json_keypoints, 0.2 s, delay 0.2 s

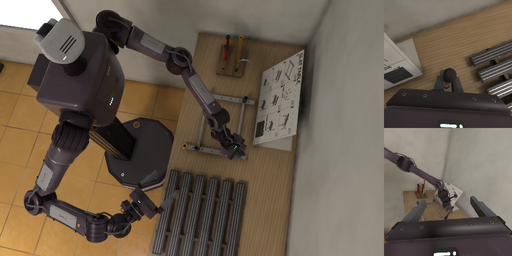R 402 -302 422, 56 82 -7, 80 -52 30, 110. L 674 -71 121, 52 -16 -84, -43 -90 -9, 15. Base. Camera 605 -428 1541, -13 30 -95, 98 21 -6
{"right": {"points": [335.2, -401.4, 430.8, 350.5, -268.7, 402.7, 454.5, -336.1, 442.0]}, "left": {"points": [610.9, -50.7, 221.6, 666.1, -86.3, 119.6, 681.0, -54.8, 122.7]}, "base": [0.0, 0.0, 0.000]}

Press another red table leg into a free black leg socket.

{"right": {"points": [335.2, -401.6, 431.0, 350.6, -269.0, 402.8, 454.5, -336.3, 442.3]}, "left": {"points": [610.3, -51.9, 222.2, 661.0, -96.8, 119.2, 684.8, -46.5, 124.2]}, "base": [0.0, -0.1, 0.000]}
